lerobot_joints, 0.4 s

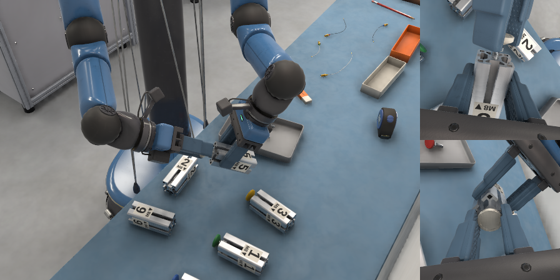R joints -7 31 67 60 -89 46, 611 42 159, -2 87 -49, 58 41 70, 29. L joints -1 31 78 31 -106 101, 611 91 136, 0 -50 -87, -100 -1 0, 40. Torso joints 708. Camera 1245 -43 870, -68 11 -73, 16 99 0
{"right_j1.pos": -6.7, "right_j2.pos": 31.0, "right_j3.pos": 67.4, "right_j4.pos": 60.0, "right_j5.pos": -89.3, "right_j6.pos": 46.2, "right_grip.pos": 31, "left_j1.pos": -1.4, "left_j2.pos": 30.9, "left_j3.pos": 78.5, "left_j4.pos": 31.3, "left_j5.pos": -105.8, "left_j6.pos": 101.4, "left_grip.pos": 42, "t1.pos": 707.9}

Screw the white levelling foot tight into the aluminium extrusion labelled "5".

{"right_j1.pos": -6.7, "right_j2.pos": 30.6, "right_j3.pos": 67.9, "right_j4.pos": 60.4, "right_j5.pos": -88.7, "right_j6.pos": 101.2, "right_grip.pos": 29, "left_j1.pos": -1.4, "left_j2.pos": 30.8, "left_j3.pos": 78.6, "left_j4.pos": 31.3, "left_j5.pos": -105.9, "left_j6.pos": 101.4, "left_grip.pos": 0, "t1.pos": 708.0}
